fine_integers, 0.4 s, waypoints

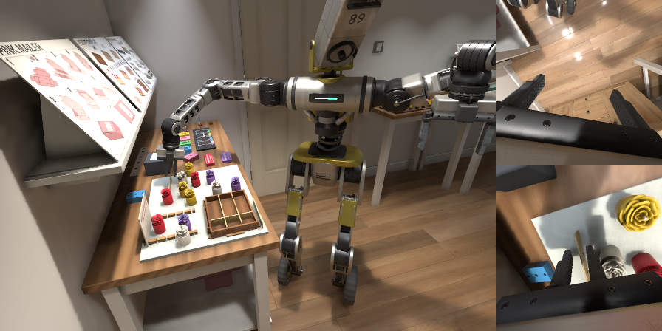R 287 -611 63, 11 -18 -98, -54 82 -21, 24. L 329 331 303, 0 0 -100, 0 100 0, 110. Base. Camera 1065 116 597, -81 -37 -46, -38 92 -7
28735,-61082,6309,-8822,29369,-3108,2406,32949,33145,30314,-18,31416,-2,11000,0,0,0

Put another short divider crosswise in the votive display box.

29105,-61531,3624,-8955,29323,-3096,2406,32958,33144,30330,-19,31413,2,11000,-3,0,0
